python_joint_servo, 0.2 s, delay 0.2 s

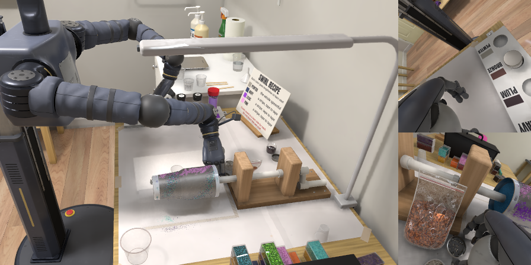R joints 83 4 -117 60 69 -91 161, 628 -119 26, 26 -1 -97, -6 -100 0, 32, tips 15 15 125, 15 79 126, 6 44 74, -10 40 66, -21 39 60. L joints 78 54 -89 111 -79 80 73, 429 193 110, 35 -6 -94, 88 36 31, 56, tips 16 -11 124, 24 -82 126, 6 -83 126, -10 -40 66, -22 -39 60. Torso joints 660. Base. Camera 458 -1023 811, 7 83 -56, 100 -6 3
right.servo_j([1.443, 0.066, -2.038, 1.040, 1.200, -1.584, 2.810])
right.gripper.move(0.032)
right.move_thumb(0.015, 0.015, 0.125)
right.move_index(0.015, 0.079, 0.126)
right.move_middle(0.006, 0.044, 0.074)
right.move_ring(-0.010, 0.040, 0.066)
right.move_little(-0.021, 0.039, 0.060)
left.servo_j([1.365, 0.936, -1.546, 1.942, -1.370, 1.402, 1.267])
left.gripper.move(0.056)
left.move_thumb(0.016, -0.011, 0.124)
left.move_index(0.024, -0.082, 0.126)
left.move_middle(0.006, -0.083, 0.126)
left.move_ring(-0.010, -0.040, 0.066)
left.move_little(-0.022, -0.039, 0.060)
torso.move(0.660)
base.move(0.000, 0.000, 0.000)

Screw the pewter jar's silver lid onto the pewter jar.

right.servo_j([1.410, 0.038, -2.037, 0.969, 1.195, -1.570, 2.792])
right.move_index(0.015, 0.080, 0.126)
left.servo_j([1.365, 0.934, -1.546, 1.938, -1.370, 1.402, 1.265])
left.gripper.move(0.057)
left.move_index(0.024, -0.081, 0.126)
left.move_little(-0.021, -0.039, 0.060)
